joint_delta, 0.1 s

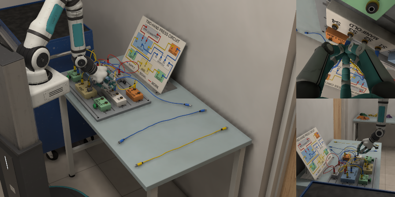R joints -10 35 144 -147 40 110, 491 -10 111, 61 -25 -75, 60 76 24, 6, tips 0 -12 146, 9 -3 146, 7 9 146, -5 9 146, -10 -5 146. Torso joints 793. Base. Camera -770 -1561 1346, 58 59 -55, 71 -70 0

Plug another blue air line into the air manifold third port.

R540515495394513511494t500505497i495502497m495494496r504493496l506504496 B500500500
